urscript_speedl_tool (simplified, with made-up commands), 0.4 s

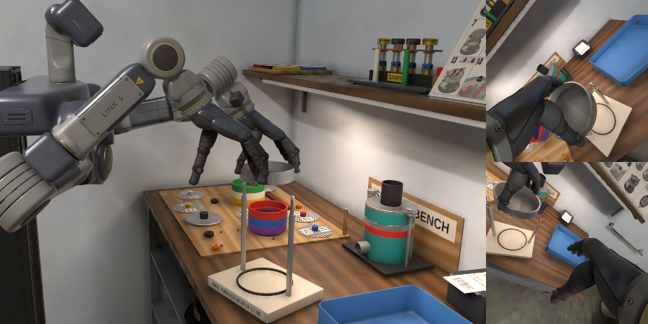R -25 234 846, 0 100 0, 97 0 25, 96, tips 15 -12 123, 21 106 124, 4 106 125, -13 107 122, -28 104 102. L 59 279 1076, 0 100 0, -99 0 -16, 96, tips 15 19 120, 21 -114 120, 4 -113 123, -13 -109 121, -28 -103 103. Base. Camera 589, 0 24 97, 100 -2 0

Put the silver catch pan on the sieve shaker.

right: speedl(in_tool([0.000, 0.000, 0.000, 0.00, 0.00, 0.00]), a=5)
right: rq_move(0)
right: set_thumb([0.000, 0.000, 0.000])
right: set_index([0.000, 0.000, 0.000])
right: set_middle([0.000, 0.000, 0.000])
right: set_ring([0.000, 0.000, 0.000])
right: set_little([0.000, 0.000, 0.000])
left: speedl(in_tool([0.000, -0.001, 0.146, 0.00, 0.00, 0.00]), a=5)
left: rq_move(0)
left: set_thumb([0.000, 0.000, 0.000])
left: set_index([0.000, 0.000, 0.000])
left: set_middle([0.000, 0.000, 0.000])
left: set_ring([0.000, 0.000, 0.000])
left: set_little([0.000, 0.000, 0.000])
set_base([0.000, 0.000, 0.000])
